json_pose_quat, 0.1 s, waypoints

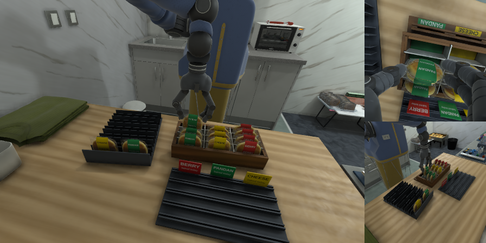R 609 38 139, 1 1 -100, -31 95 1, 67, tips 0 -46 176, 15 40 177, -15 47 178. Base. Camera 1167 160 503, -79 -23 -57, -31 95 5
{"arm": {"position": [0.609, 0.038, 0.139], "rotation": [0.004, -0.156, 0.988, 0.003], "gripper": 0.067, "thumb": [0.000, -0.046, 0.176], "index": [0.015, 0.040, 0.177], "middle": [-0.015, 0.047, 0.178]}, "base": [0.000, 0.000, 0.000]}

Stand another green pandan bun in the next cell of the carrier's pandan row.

{"arm": {"position": [0.609, 0.038, 0.102], "rotation": [0.008, -0.156, 0.988, 0.004], "gripper": 0.052, "thumb": [0.000, -0.041, 0.176], "middle": [-0.015, 0.039, 0.177]}, "base": [0.000, 0.000, -0.001]}
